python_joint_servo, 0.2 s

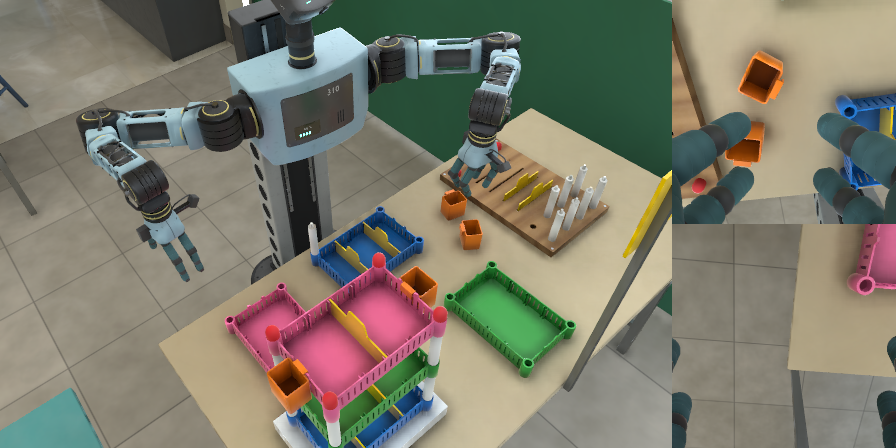R joints 92 126 -78 135 99 -100 -2, 232 -450 201, 0 0 -100, 98 22 0, 112, tips 19 -66 131, 19 66 131, -19 66 131, -19 -66 131. L joints 97 56 -84 110 99 -101 144, 436 221 218, -3 0 -100, -2 -100 0, 36, tips 18 26 131, 19 -26 131, -19 -26 131, -19 26 131. Torso joints 614. Base. Camera 1115 -521 1144, -59 32 -74, 52 85 -5
right.servo_j([1.605, 2.197, -1.354, 2.360, 1.733, -1.754, -0.042])
right.gripper.move(0.112)
right.move_thumb(0.019, -0.066, 0.131)
right.move_index(0.019, 0.066, 0.131)
right.move_middle(-0.019, 0.066, 0.131)
right.move_ring(-0.019, -0.066, 0.131)
left.servo_j([1.693, 0.980, -1.468, 1.914, 1.731, -1.757, 2.505])
left.gripper.move(0.036)
left.move_thumb(0.018, 0.026, 0.131)
left.move_index(0.019, -0.026, 0.131)
left.move_middle(-0.019, -0.026, 0.131)
left.move_ring(-0.019, 0.026, 0.131)
torso.move(0.614)
base.move(0.000, 0.000, 0.000)

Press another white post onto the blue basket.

right.servo_j([1.605, 2.196, -1.355, 2.360, 1.732, -1.753, -0.041])
left.servo_j([1.667, 1.052, -1.483, 1.733, 1.661, -1.754, 2.488])
left.move_thumb(0.018, 0.027, 0.131)
left.move_ring(-0.019, 0.025, 0.131)
